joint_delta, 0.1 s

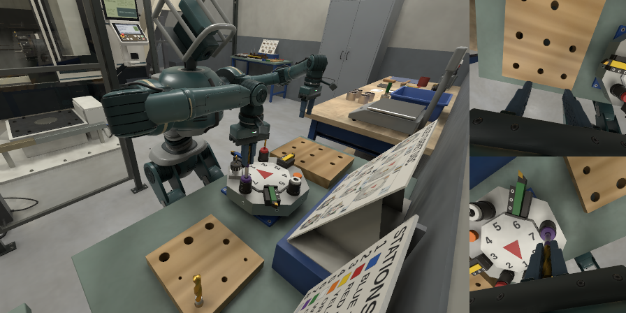R joints 111 37 -96 114 -72 90 -81, 385 -111 998, 1 0 -100, -39 -92 0, 11. L joints 102 70 -78 111 103 -110 35, 387 338 1037, -1 0 -100, -13 -99 0, 53. Torso joints 336. Base. Camera 687 -593 1350, -51 69 -51, 79 61 4

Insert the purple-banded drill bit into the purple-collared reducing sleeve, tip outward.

R487501492508482488505489 B500500500
